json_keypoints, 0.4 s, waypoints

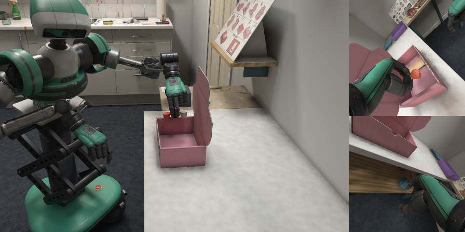R 490 -222 810, 9 0 -100, 99 8 9, 32, tips 15 15 125, 15 79 125, 7 44 74, -10 40 66, -21 39 59. L 639 45 919, 17 -3 -98, -57 81 -12, 18, tips 16 -30 124, 23 -61 125, 5 -64 125, -10 -43 56, -22 -42 51. Base. Camera 1152 -879 1415, -44 79 -43, 87 49 1
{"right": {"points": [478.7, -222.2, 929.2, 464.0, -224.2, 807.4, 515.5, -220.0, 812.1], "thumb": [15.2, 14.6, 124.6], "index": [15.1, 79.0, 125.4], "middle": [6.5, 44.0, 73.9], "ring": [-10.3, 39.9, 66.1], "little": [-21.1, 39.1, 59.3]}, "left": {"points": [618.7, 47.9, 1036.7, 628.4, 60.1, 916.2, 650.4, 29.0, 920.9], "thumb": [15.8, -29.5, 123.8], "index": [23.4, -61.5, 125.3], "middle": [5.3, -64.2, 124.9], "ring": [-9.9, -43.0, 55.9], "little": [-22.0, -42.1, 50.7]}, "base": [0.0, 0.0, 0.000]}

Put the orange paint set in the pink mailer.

{"right": {"points": [478.7, -222.4, 929.4, 463.8, -224.3, 807.5, 515.7, -220.0, 812.3], "thumb": [15.4, 14.1, 124.2], "index": [15.2, 79.0, 125.4], "middle": [6.6, 44.0, 74.0], "ring": [-10.3, 39.8, 66.0], "little": [-21.6, 38.8, 59.5]}, "left": {"points": [657.3, 7.4, 976.8, 672.3, 13.6, 857.3, 685.8, -5.2, 860.3], "thumb": [16.8, -49.5, 117.8], "index": [21.4, -50.4, 121.3], "middle": [5.4, -53.5, 120.4], "ring": [-10.0, -43.2, 55.9], "little": [-21.6, -42.2, 50.6]}}
